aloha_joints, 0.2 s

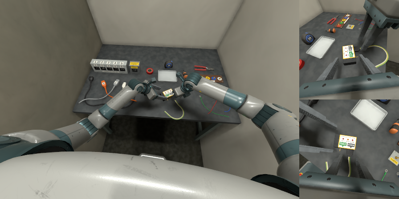R joints 50 31 -75 98 -132 74 -149, 602 -111 65, 21 14 -97, 55 -83 0, 54. L joints 21 17 -38 96 41 -59 160, 617 -6 73, 39 -59 -71, -83 -55 0, 83. Torso joints 859. Camera 123 10 788, 51 8 -86, 15 -99 0
[0.366, 0.297, -0.659, 1.681, 0.711, -1.036, 2.789, 0.65, 0.867, 0.543, -1.309, 1.708, -2.304, 1.297, -2.609, 0.42, 0.859]

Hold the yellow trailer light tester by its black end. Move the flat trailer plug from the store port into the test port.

[0.366, 0.297, -0.659, 1.682, 0.711, -1.037, 2.790, 0.65, 0.868, 0.544, -1.308, 1.710, -2.303, 1.298, -2.609, 0.42, 0.859]
